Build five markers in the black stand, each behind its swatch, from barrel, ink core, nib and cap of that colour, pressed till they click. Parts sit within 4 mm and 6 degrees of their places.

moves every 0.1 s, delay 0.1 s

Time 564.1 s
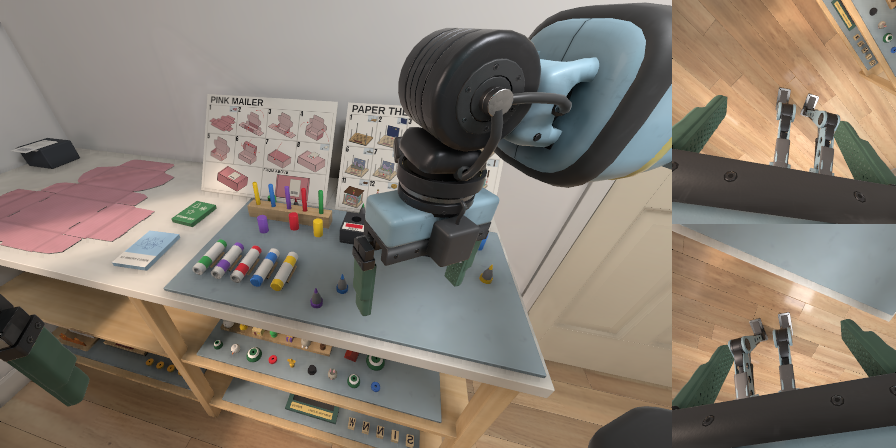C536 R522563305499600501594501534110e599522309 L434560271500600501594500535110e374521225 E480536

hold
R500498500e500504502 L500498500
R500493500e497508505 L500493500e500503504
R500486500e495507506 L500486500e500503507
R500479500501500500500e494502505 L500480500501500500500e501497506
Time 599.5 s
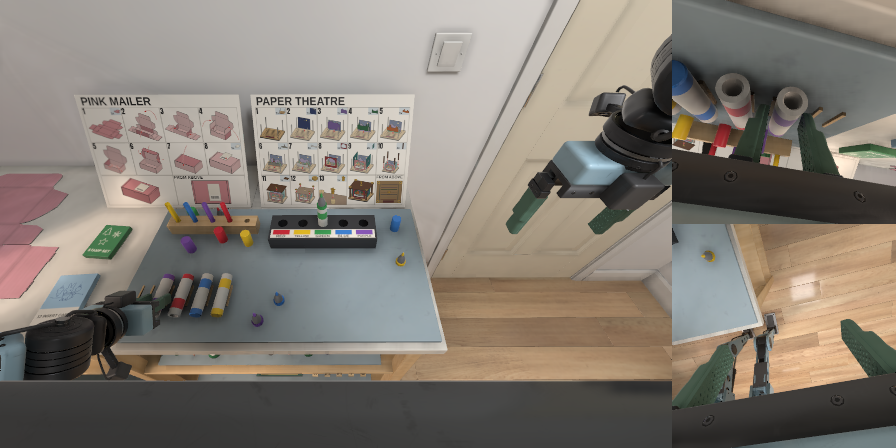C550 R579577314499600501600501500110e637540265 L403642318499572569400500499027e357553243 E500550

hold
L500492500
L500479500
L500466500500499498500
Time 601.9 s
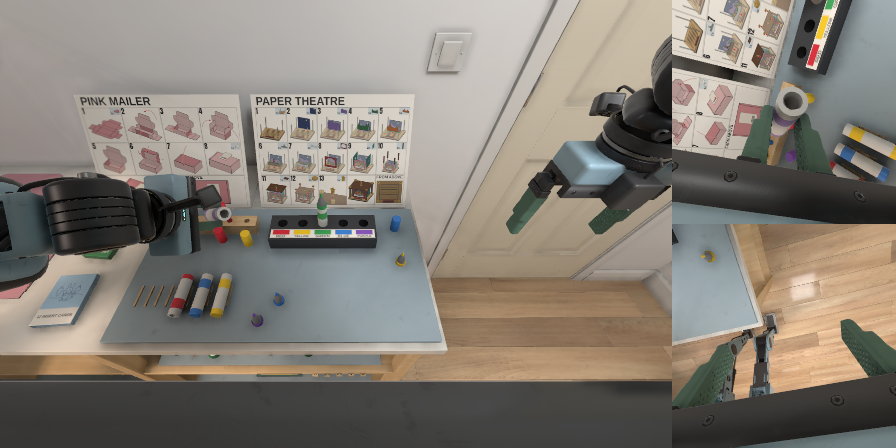C550 R579577314499600501600501500110e637540265 L448593337515572567509567426023e369547271 E500550

L549497520496489484500e536506538
L549500520496489485500e537509534
L549502520496489485500e539512531
L548505520496489484500e540515527
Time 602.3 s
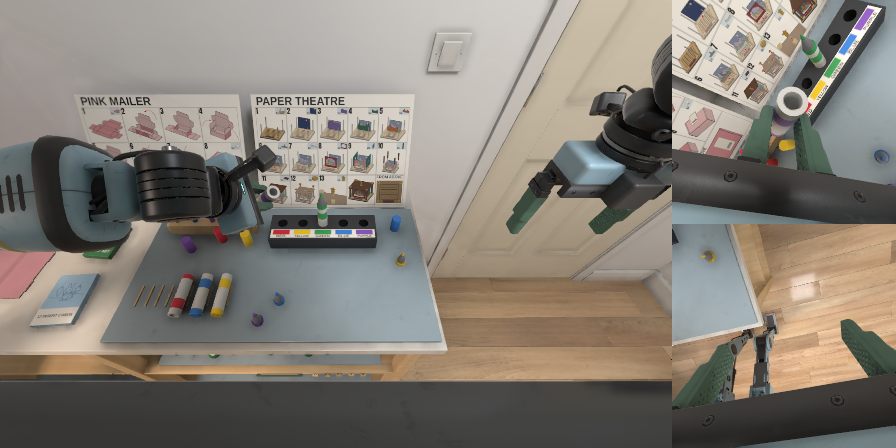C550 R579577314499600501600501500110e637540265 L469592346521572566536557426023e384550288 E500550

L548507520495488484500e540517523
L547509520495489485500e541518520
L548513520495489485500e542520516
L546518519495489485500e541522512
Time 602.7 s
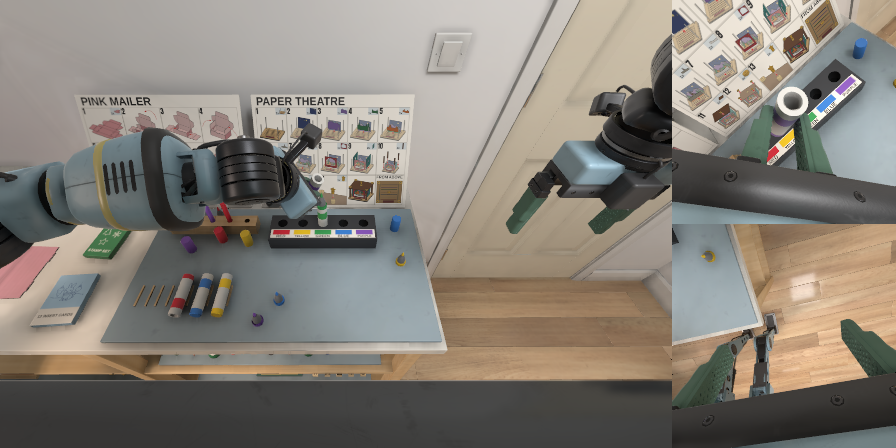C550 R579577314499600501600501500110e637540265 L490595355526571565560541431023e402557298 E500550

L544520519495489484500e540523508
L540528517494489485500
L536533515494489485500
L528535512494490486500
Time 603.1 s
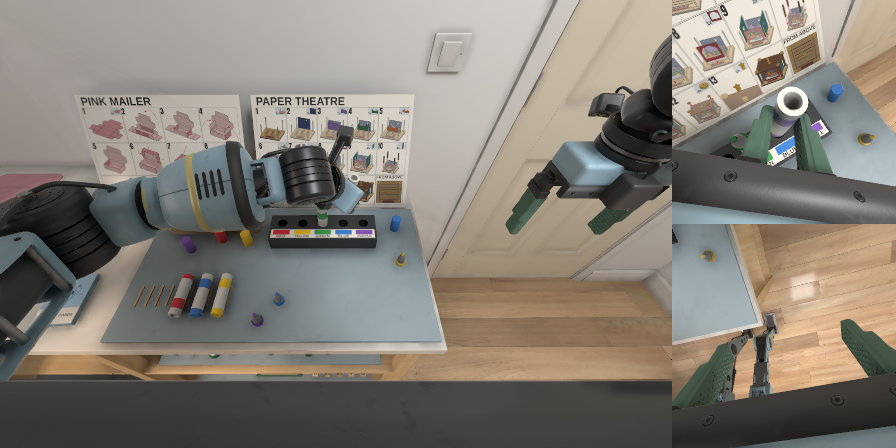C550 R579577314499600501600501500110e637541265 L509604363532571563577519440023e419567302 E500550

L516536507495492488500
L507527503497494492500
L502513501499497496500
hold
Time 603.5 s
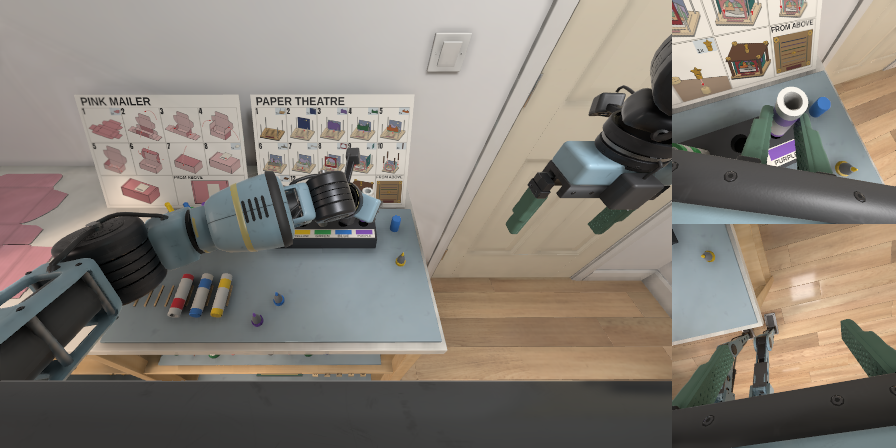C550 R579577314499600501600501500110e637540265 L518618366536570562586501450023e428578300 E500550

L499500500
hold
hold
L498503500
L498507500
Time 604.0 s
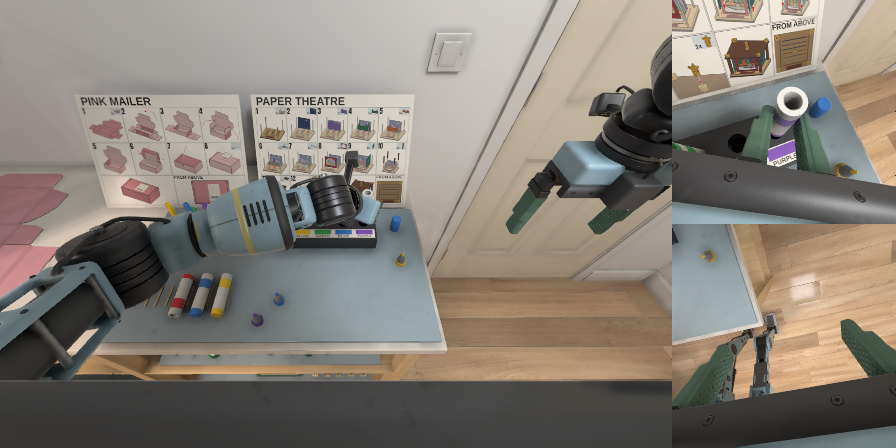C550 R579577314499600501600501500110e637540265 L518619366536569563587500450023e428579299 E500550

L498509501e499500500
L499508501
L500508500
L500510499
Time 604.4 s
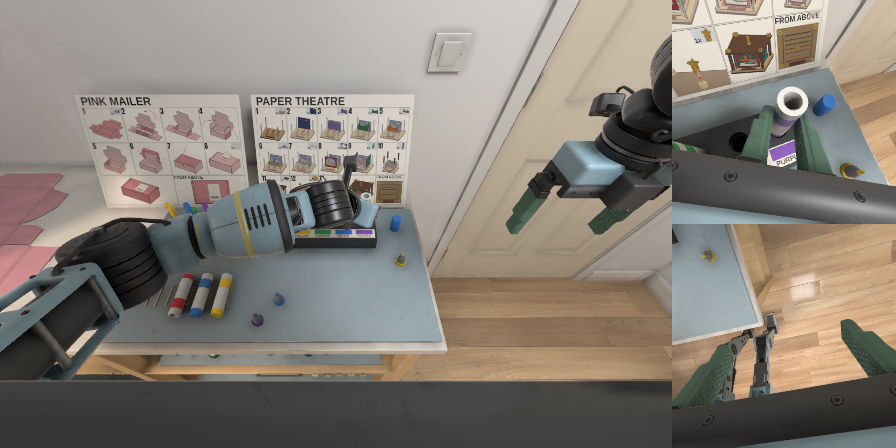C550 R579577314499600501600501500110e637540265 L517622367536569563587500450023e428580299 E500550

hold
hold
hold
L500500500
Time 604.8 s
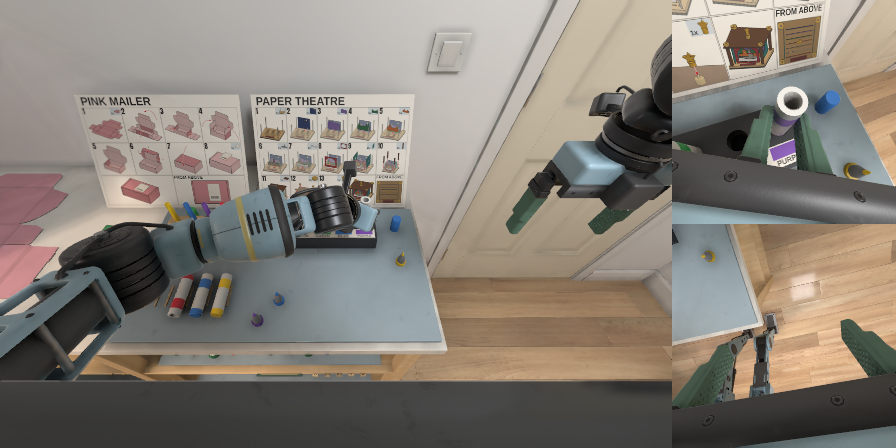C550 R579577314499600501600501500110e637540265 L517625366536569563587500450023e428581298 E500550

hold
L500504500
L500510500
L500513500
L500511500
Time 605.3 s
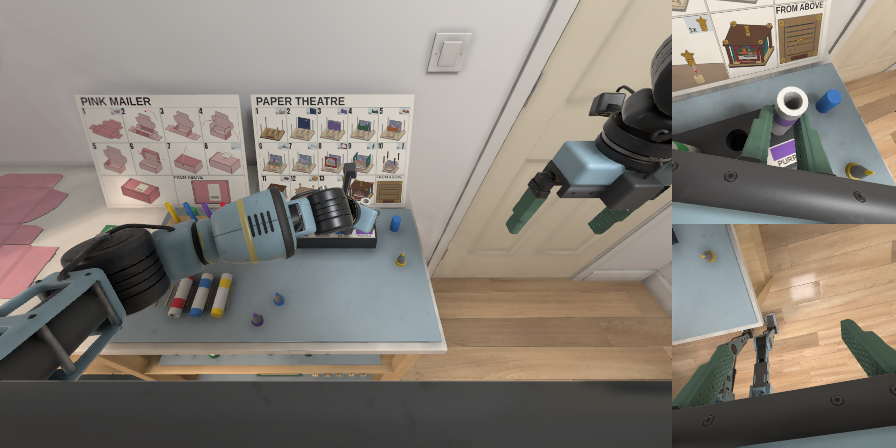C550 R579577314499600501600501500110e637540265 L517627366536569563587500450023e429582298 E500550

L500508500500500500513
hold
hold
hold
